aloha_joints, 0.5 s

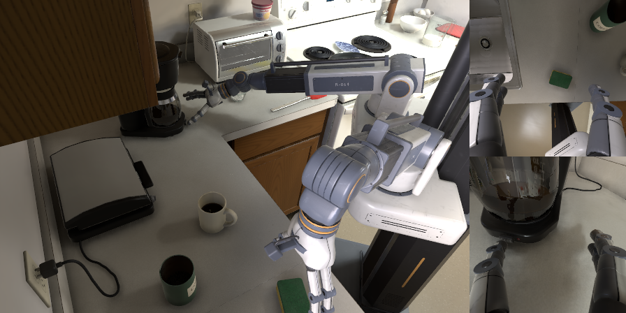R joints 4 76 129 55 -27 15, 782 -123 35, 82 32 -47, 44 -88 16, 126, tips 0 -75 146, 12 74 147, -12 74 146. L joints 64 115 95 0 -110 64, 263 611 263, 4 8 -100, 63 -78 -4, 126, tips 0 75 145, 12 -74 147, -12 -74 147. Torso joints 691. Camera 297 930 825, 19 -71 -68, -96 -28 2
[1.124, 2.012, 0.095, 0.002, -1.916, 1.125, 1.00, 0.000, 0.075, 0.145, 0.012, -0.074, 0.147, -0.012, -0.074, 0.147, 0.062, 1.320, 0.129, 0.965, -0.474, 0.262, 1.00, 0.000, -0.075, 0.146, 0.012, 0.074, 0.147, -0.012, 0.074, 0.146, 0.691]

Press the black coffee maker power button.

[1.124, 2.012, 0.095, 0.002, -1.916, 1.125, 1.00, 0.000, 0.075, 0.145, 0.012, -0.074, 0.147, -0.012, -0.074, 0.147, 0.055, 1.324, 0.140, 0.953, -0.470, 0.277, 1.00, 0.000, -0.074, 0.145, 0.012, 0.075, 0.146, -0.012, 0.074, 0.146, 0.691]
